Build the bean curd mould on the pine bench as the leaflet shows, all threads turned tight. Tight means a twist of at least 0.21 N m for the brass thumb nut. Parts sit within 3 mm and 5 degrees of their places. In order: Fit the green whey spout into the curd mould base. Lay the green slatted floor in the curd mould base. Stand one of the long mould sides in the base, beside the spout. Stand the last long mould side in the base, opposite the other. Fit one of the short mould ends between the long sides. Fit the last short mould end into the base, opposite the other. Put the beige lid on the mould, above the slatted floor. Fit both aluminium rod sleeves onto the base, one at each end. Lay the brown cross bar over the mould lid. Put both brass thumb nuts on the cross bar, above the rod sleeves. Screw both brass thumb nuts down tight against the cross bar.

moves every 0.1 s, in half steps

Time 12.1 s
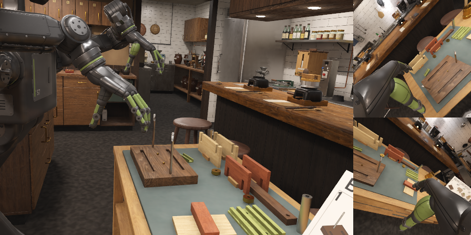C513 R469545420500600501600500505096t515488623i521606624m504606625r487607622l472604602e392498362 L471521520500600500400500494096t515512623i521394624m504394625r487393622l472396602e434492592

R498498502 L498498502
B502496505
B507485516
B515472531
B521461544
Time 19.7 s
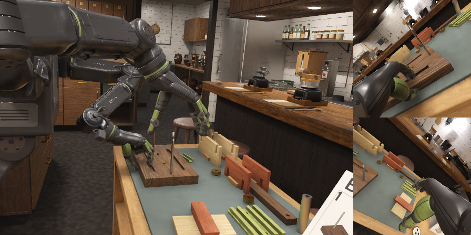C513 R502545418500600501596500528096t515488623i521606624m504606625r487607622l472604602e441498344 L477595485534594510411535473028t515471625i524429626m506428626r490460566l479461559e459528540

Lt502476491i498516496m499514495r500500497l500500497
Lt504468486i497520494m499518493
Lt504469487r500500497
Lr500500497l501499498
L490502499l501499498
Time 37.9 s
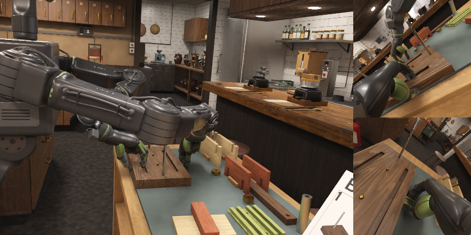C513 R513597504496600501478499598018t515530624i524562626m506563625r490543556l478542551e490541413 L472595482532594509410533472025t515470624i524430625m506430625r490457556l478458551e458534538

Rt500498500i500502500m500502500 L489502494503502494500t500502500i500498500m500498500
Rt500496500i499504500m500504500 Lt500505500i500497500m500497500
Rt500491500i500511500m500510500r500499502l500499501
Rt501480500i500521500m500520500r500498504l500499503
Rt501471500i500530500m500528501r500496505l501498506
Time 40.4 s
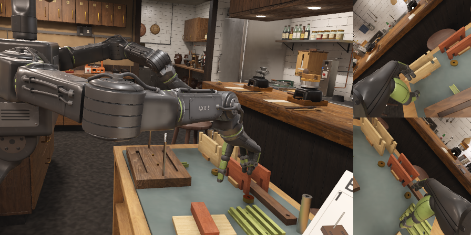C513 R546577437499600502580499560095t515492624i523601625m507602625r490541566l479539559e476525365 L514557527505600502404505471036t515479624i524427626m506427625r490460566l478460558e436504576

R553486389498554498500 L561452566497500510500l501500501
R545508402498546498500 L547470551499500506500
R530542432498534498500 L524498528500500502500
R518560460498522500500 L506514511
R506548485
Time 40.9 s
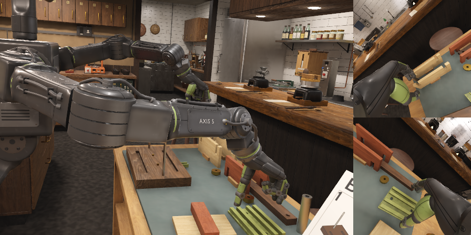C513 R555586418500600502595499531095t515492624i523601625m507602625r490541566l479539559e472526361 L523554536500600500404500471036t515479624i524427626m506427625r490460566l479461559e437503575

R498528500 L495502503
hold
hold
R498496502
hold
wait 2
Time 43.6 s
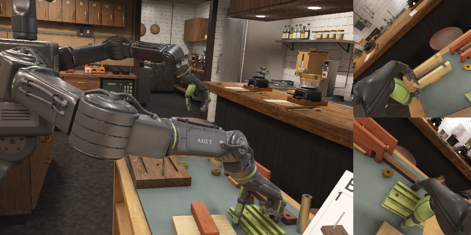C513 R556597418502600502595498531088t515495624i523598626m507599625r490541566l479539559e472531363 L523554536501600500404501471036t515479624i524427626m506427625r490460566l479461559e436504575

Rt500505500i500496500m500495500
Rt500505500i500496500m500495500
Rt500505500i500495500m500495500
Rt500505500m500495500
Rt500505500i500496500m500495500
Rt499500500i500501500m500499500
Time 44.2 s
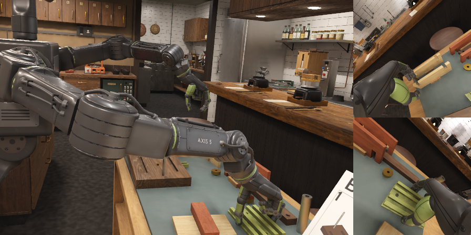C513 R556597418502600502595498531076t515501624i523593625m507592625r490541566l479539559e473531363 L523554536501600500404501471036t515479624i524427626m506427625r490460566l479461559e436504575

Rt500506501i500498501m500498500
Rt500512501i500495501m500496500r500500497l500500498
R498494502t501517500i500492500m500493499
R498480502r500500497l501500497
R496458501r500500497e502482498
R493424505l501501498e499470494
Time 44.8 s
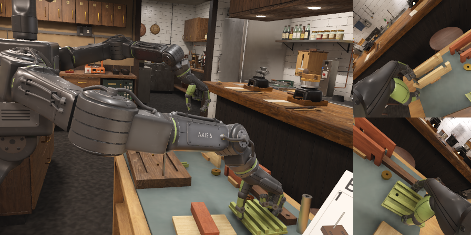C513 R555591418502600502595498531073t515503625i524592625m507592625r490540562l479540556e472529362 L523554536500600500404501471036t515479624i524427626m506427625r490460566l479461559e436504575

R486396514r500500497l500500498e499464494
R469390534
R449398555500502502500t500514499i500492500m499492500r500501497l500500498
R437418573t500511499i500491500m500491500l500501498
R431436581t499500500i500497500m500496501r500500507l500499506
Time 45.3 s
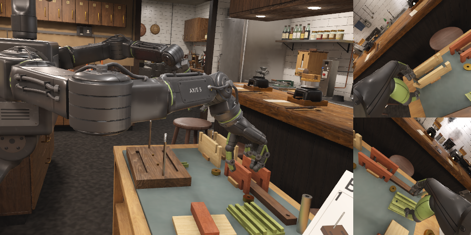C513 R544566431501600502595498530041t516523624i523579626m506580625r490541558l479540553e472521361 L523554536501600500404501471036t515479624i524427626m506427625r490460566l479461559e436503575

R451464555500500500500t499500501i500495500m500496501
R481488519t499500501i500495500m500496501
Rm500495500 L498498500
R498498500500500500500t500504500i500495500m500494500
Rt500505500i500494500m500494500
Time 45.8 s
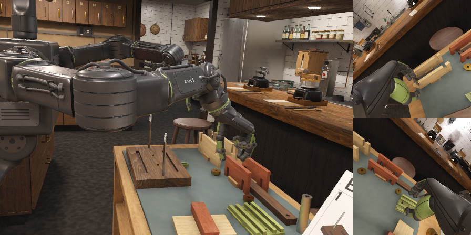C513 R540564436501600502595498530034t515524625i523573626m506573626r490541566l479539560e473520362 L523554536501600500404501471036t515479624i524427626m506427625r490460566l479461559e437503575

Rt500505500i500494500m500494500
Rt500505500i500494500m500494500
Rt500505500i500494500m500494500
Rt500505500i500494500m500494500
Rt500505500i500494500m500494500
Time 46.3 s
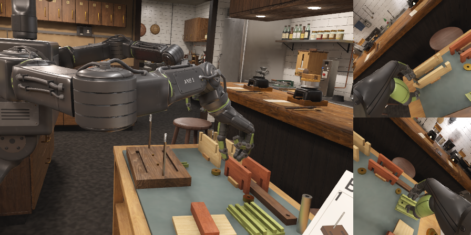C513 R540563436501600502595498530017t515532625i523563626m506564626r490541566l479539560e473520362 L523554536501600500404501471036t515479624i524427626m506427625r490460566l479461559e437503575

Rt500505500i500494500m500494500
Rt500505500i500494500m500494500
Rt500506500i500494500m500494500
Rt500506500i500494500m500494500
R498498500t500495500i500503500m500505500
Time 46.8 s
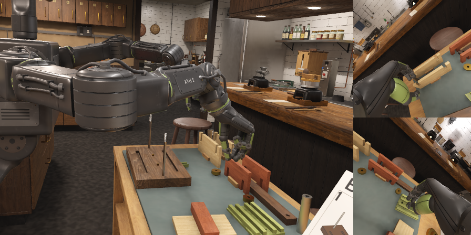C513 R540563436501600502595498530000t515540625i524555626m506555626r490541566l479539560e473520362 L523554536501600500404501471036t515479624i524427626m506427625r490460566l479461559e437503575

R500502498t500480499i500517499m500518499
R505506495t500470499i500526500m500531499
R510510489t500462499i500536500m500533500
R514514486t500473500i500529500m500527500
R515516484500498500500t500483500
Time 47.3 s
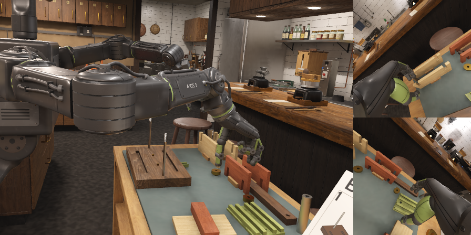C513 R543567433501600502595498530083t515498625i524596626m506596626r490541566l479539560e473521362 L523554536501600500404501471036t515479624i524427626m506427625r490460566l479461559e437503575

R514516486
R514516486
R514516486500498498500
R514516486
R514516486
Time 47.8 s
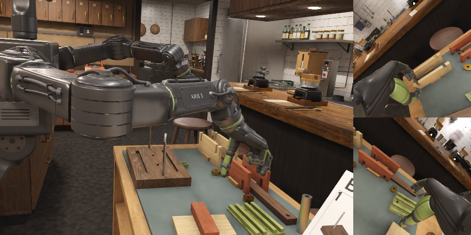C513 R547572429502600502595498532090t515494625i524599626m506599625r490541566l479539560e472523361 L523554536501600500404501471036t515479624i524427626m506427625r490460566l479461559e437503575

R514516486500498500500
R514516486
R514516486
R514516486
R514516486
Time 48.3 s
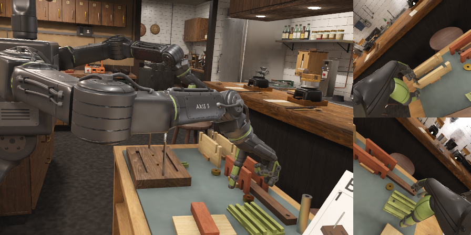C513 R552577425502600502595498532090t515494625i524599626m506599625r490541566l479539560e472525362 L523554536501600500404501471036t515479624i524427626m506427625r490460566l479461559e437503575

R514518488500498500500
R512520490
R509522491
R505524495500498498500
R503524496
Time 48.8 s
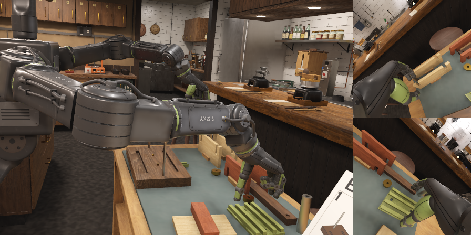C513 R555584422502600502594498534090t515494625i524599626m506599625r490541566l479539560e473527363 L523554536501600500404501471036t515479624i524427626m506427625r490460566l479461559e436503575

R502522498
R500520500
R498514502
R498506502
hold
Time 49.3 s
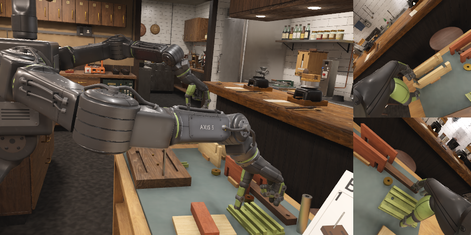C513 R556588422502600502594497534090t515494625i524599626m506599625r490541566l479539560e473529363 L523554536501600500404501471036t515479624i524427626m506427625r490460566l479461559e436503575

hold
hold
R496504501
R496512501
R496520501498500500500
R498526502e507506509
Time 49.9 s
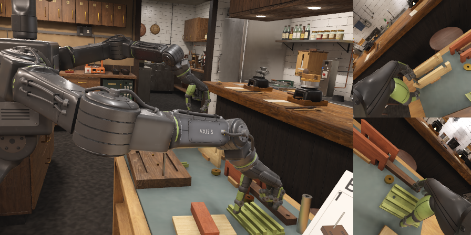C513 R556592422502600501594498534090t515494625i524599626m506599625r490541566l479539560e473530363 L523554536501600500404501471036t515479624i524427626m506427625r490460566l479461559e436503575

R498526502e505502507
R498522502
R498514502
R498508502
hold
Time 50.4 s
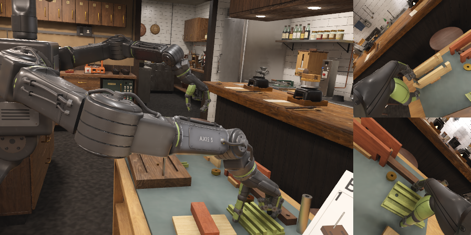C513 R556597422502600501594498534090t515494625i524599626m506599625r490541566l479539560e474531364 L523554536501600500404501471036t515479624i524427626m506427625r490460566l479461559e436503575

hold
hold
Rt500503500i500496500m500495500
hold
Rt500503500m500495500
Rt500503500i500497500m500495500
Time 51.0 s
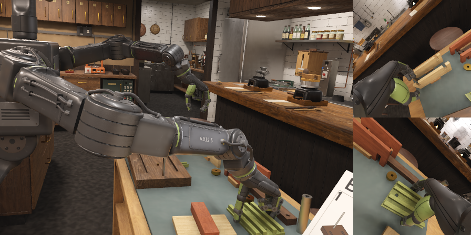C513 R556597422502600501594498534082t515497625i524595626m506594625r490541566l479539560e474531365 L523554536501600500404501471036t515479624i524427626m506427625r490460566l479461559e436504575

Ri500497500m500495500
Rt500503500i500497500m500495500
Ri500497500m500501500
Rt500498500i500497500
Ri500497500m500501500
Rt500503500i500499500m500497500
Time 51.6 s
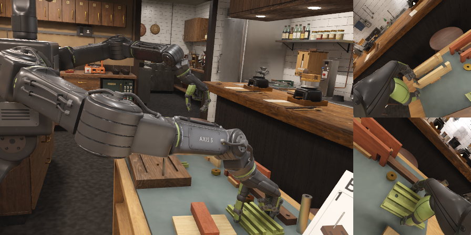C513 R556597422502600501594498534078t515498625i524590626m506592625r490541566l479539560e474531365 L523554536501600500404501471036t515479624i524427626m506427625r490460566l479461559e436504575

Rt500513500i500496500m500493499r500500498l500501498
Rt501521500i499492500m500489499r500500497l501500497
R496488499t501521500i499490500m500490499l501500497
R496470501t501522500i499488500m500488499r500500497l501501497
R495440503m500488499r500500497l501500497
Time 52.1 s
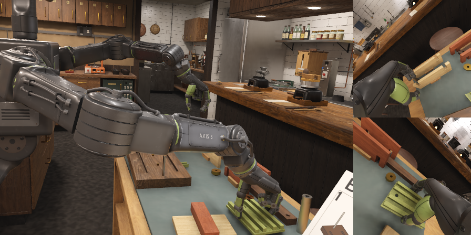C513 R555593422502600501594498534073t515501625i523589626m506589625r490541562l479540556e474530364 L523554536501600500404501471036t515479624i524427626m506427625r490460566l479461559e436504575

R491408509l500500498
R479394521r500500497l500500498
R462394541
R443408560500502502500t500523500r500501497l500501498
R430426575e512472512
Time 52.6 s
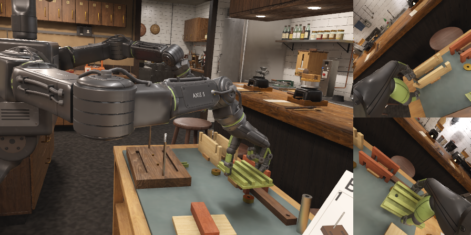C513 R546568432502600501594498533073t515501625i523589626m506589625r490541558l479540553e473523362 L523554536501600500404501471036t515479624i524427626m506427625r490460566l479461559e436503575

R425440584500502500500e517474521
R420452589500504500500i500489500r499501498l500501498e526480532
R418460591e529482537
R416462591500502502500
R418462591500502502500
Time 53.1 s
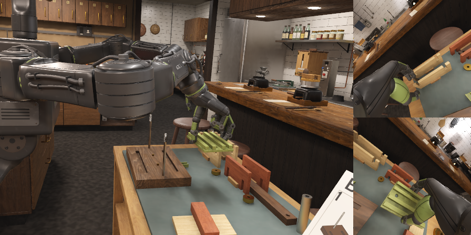C513 R524557455502600501595498531073t515501625i524589626m507589625r490542556l478541551e479517370 L523554536501600500404501471036t515479624i524427626m506427625r490460566l479461559e437503575

R418462591500502502500
R418462591500502500500
R418464591500502500500e536466586
R416474591500504500500
R416490591
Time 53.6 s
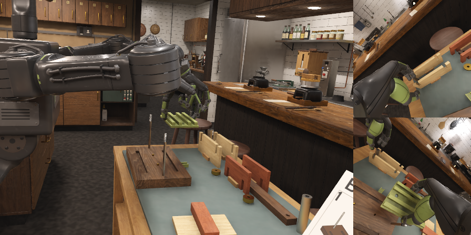C513 R502549479501600501596498528073t515501625i524589626m507589625r490542556l478541551e489510392 L523554536501600500404501471036t515479624i524427626m506427625r490460566l479461559e437503575

R423520586
R432554577500502502500
R447586559e510538580
R462608541e506550555
R476610523
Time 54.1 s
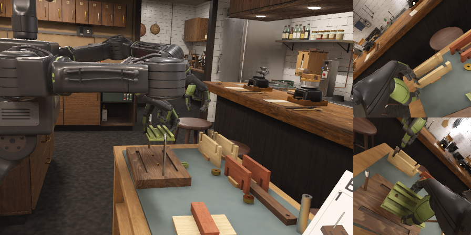C513 R487570496500600500596500527073t515501625i524589626m507589625r490542556l478541551e493516416 L523554536501600500404501471036t515479624i524427626m506427625r490460566l479461559e437503575

R486602510
R493578503
R496554499
R498526500t502523500i499489500r500501499l500501500
R498508500
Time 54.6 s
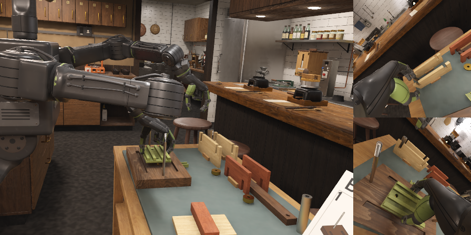C513 R486586497500600501596500527073t515501625i524589626m507589625r490542556l478542551e492528419 L523554536501600500404501471036t515479624i524427626m506427625r490460566l479461559e436503575

hold
hold
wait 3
R501498494
hold
hold
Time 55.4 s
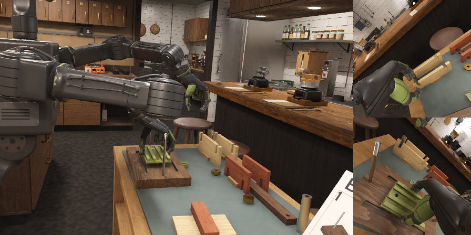C513 R487586497500600501596500527073t516501625i524589626m507589625r490543556l478542551e492528418 L523554536501600500404501471036t515479624i524427626m506427625r490460566l479461559e436504575

hold
R498500500
R500502500
R500506500500500498500
R500506500
R500508500
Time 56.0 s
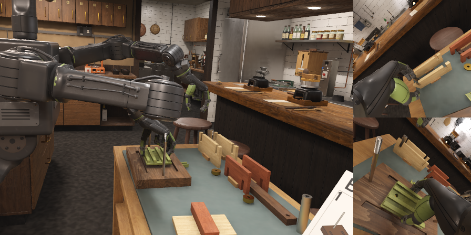C513 R487587497501600501596499527073t516501625i524589626m507589625r490543556l478542551e492529419 L523554536501600500404501471036t515479624i524427626m506427625r490460566l479461559e436504575

R498508498
R498508498t500522500e500498502
R498508498
R498506500
hold
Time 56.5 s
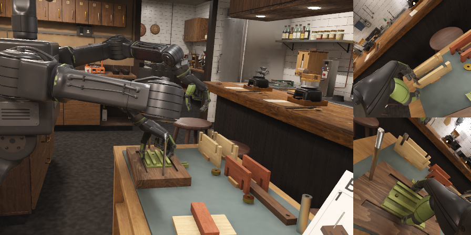C513 R487590497501600501596499527073t515501625i524589626m507589625r490543556l478542551e492530419 L523554536501600500404501471036t515479624i524427626m506427625r490460566l479461559e436503575

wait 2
R498500498t500512500i500494500m500494499
Rt500501500i500499500m500499500
Rt500498500i500502500m500502500
Rt500496500i500504500m500504500
Rt500495500i500508500m500509500r500499502l500499501
Rt500495500i500508500r500499504l500498504
Rt500499500i500505500r500498507l501498506
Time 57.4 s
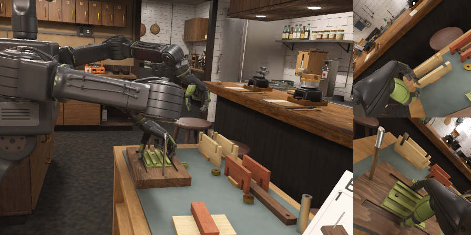C513 R487590497501600501596499527089t515494624i524598626m507598625r490542558l478541553e492530419 L523554536501600500404501471036t515479624i524427626m506427625r490460566l479461559e436503575

Rl501499503
R500494498r500500503l500500502
R498486498m499500500r500500502l500500502
R498476498r500500502
R498468500r500500502
